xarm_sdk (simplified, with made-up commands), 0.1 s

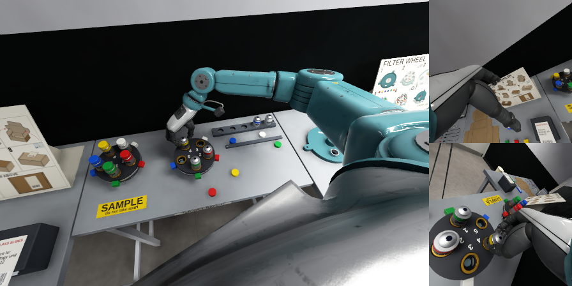R 470 -130 118, 0 -1 -100, 5 100 -1, 24, tips 15 27 124, 24 66 125, 5 65 125. L 446 351 528, 0 0 -100, -100 0 0, 96, tips 15 12 123, 21 -106 124, 4 -106 125. Base. Head -31 54. Camera 104 -38 589, 51 -31 -81, -52 -85 0
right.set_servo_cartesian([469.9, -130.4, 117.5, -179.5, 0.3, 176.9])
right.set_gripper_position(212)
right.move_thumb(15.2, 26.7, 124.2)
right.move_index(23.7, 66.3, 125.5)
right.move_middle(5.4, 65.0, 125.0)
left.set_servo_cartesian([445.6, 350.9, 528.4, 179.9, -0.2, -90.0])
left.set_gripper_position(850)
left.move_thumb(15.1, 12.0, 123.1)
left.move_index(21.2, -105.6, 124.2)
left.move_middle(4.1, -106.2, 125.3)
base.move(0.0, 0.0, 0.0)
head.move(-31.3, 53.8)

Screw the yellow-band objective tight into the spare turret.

right.set_servo_cartesian([468.5, -130.5, 117.5, -180.1, -0.1, 153.4])
right.set_gripper_position(80)
right.move_thumb(18.4, 47.0, 118.2)
right.move_index(22.0, 55.0, 122.4)
right.move_middle(5.4, 55.3, 121.2)
left.set_servo_cartesian([445.8, 350.9, 528.5, 179.9, -0.1, -90.0])
base.move(-0.2, -0.1, 0.0)
head.move(-31.1, 53.8)
